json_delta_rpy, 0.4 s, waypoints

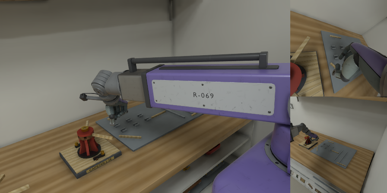R 660 107 93, -3 3 -100, 73 -68 -4, 4, tips 17 31 104, 18 64 105, 6 36 87, -9 32 78, -18 32 70. Base. Camera -27 439 498, 75 -54 -37, -60 -79 -7

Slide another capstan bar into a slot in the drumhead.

{"arm": {"position": {"x": 42.7, "y": -140.7, "z": -35.6}, "rotation": {"roll": -0.6, "pitch": -1.2, "yaw": 24.1}, "thumb": {"thumb_x": 0.1, "thumb_y": -0.2, "thumb_z": 0.0}, "index": {"index_x": -0.4, "index_y": 0.1, "index_z": -0.1}, "middle": {"middle_x": 0.2, "middle_y": -0.3, "middle_z": -0.1}, "ring": {"ring_x": -0.3, "ring_y": -0.8, "ring_z": -1.7}, "little": {"little_x": 0.5, "little_y": 0.5, "little_z": 0.7}}, "base": {"forward": 0.1, "left": -0.1, "turn_left": 0.0}}
